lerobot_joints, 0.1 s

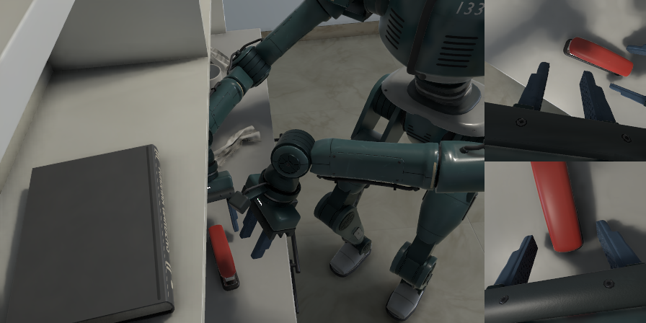R joints 44 28 -39 75 64 -72 -36, 584 -157 834, 26 46 -85, 87 -50 0, 72. L joints 89 9 -95 71 -107 67 -133, 598 -25 944, 39 -14 -91, -34 -94 0, 38. Torso joints 398. Camera 873 306 1627, -43 -52 -73, -71 70 -8
{"right_j1.pos": 43.5, "right_j2.pos": 28.4, "right_j3.pos": -39.3, "right_j4.pos": 75.4, "right_j5.pos": 63.9, "right_j6.pos": -72.3, "right_j7.pos": -36.4, "right_grip.pos": 65, "left_j1.pos": 88.6, "left_j2.pos": 9.0, "left_j3.pos": -95.4, "left_j4.pos": 70.9, "left_j5.pos": -107.1, "left_j6.pos": 66.7, "left_j7.pos": -133.1, "left_grip.pos": 35, "t1.pos": 398.1}

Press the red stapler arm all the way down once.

{"right_j1.pos": 44.0, "right_j2.pos": 32.5, "right_j3.pos": -37.3, "right_j4.pos": 83.3, "right_j5.pos": 66.1, "right_j6.pos": -77.4, "right_j7.pos": -32.7, "right_grip.pos": 100, "left_j1.pos": 89.3, "left_j2.pos": 12.5, "left_j3.pos": -95.3, "left_j4.pos": 76.8, "left_j5.pos": -107.3, "left_j6.pos": 67.5, "left_j7.pos": -130.7, "left_grip.pos": 67, "t1.pos": 398.2}
